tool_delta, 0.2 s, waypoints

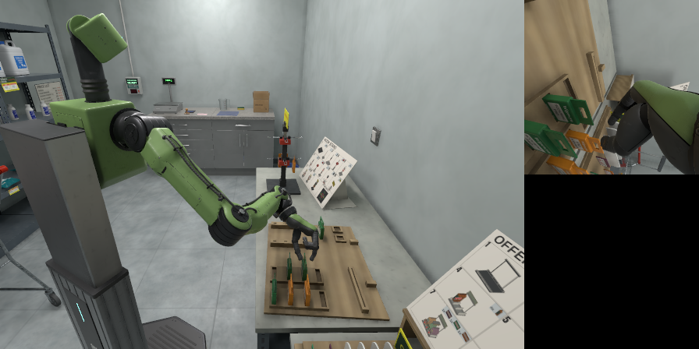R 152 603 673, -3 65 -76, 100 1 -3, 11, tips 15 28 124, 16 65 125, 7 43 74, -10 40 66. Base. Camera 1579, 0 42 91, 100 -1 0

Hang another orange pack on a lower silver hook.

R502499503501500500501t500500500i500500500m500500500r500501500 B500500500
